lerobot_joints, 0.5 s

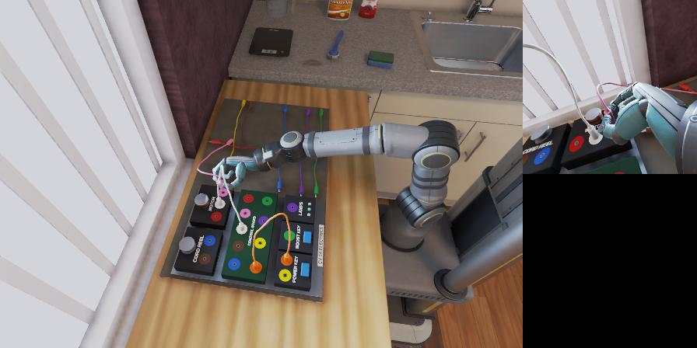R joints -27 9 -32 104 92 25 -23, 609 82 979, 45 78 -44, 86 -50 0, 1, tips 15 29 90, 15 47 92, 5 38 53. Torso joints 357. Base. Camera 436 521 1623, 9 -61 -79, -99 -14 -1
{"j1.pos": -27.3, "j2.pos": 9.0, "j3.pos": -32.4, "j4.pos": 103.9, "j5.pos": 92.5, "j6.pos": 24.8, "j7.pos": -23.2, "grip.pos": 2, "thumb_x.pos": 14.7, "thumb_y.pos": 28.9, "thumb_z.pos": 89.8, "index_x.pos": 15.3, "index_y.pos": 47.3, "index_z.pos": 92.0, "middle_x.pos": 5.2, "middle_y.pos": 38.1, "middle_z.pos": 52.7, "t1.pos": 356.7, "forward.pos": 0.0, "left.pos": 0.0, "turn_left.pos": 0.0}

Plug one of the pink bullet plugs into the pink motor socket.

{"j1.pos": -27.0, "j2.pos": 9.9, "j3.pos": -31.9, "j4.pos": 105.4, "j5.pos": 97.6, "j6.pos": 24.7, "j7.pos": -29.0, "grip.pos": 0, "thumb_x.pos": 16.8, "thumb_y.pos": 40.8, "thumb_z.pos": 83.9, "index_x.pos": 18.3, "index_y.pos": 34.5, "index_z.pos": 84.0, "middle_x.pos": 5.2, "middle_y.pos": 38.1, "middle_z.pos": 52.6, "t1.pos": 356.7, "forward.pos": 0.1, "left.pos": 0.0, "turn_left.pos": 0.0}
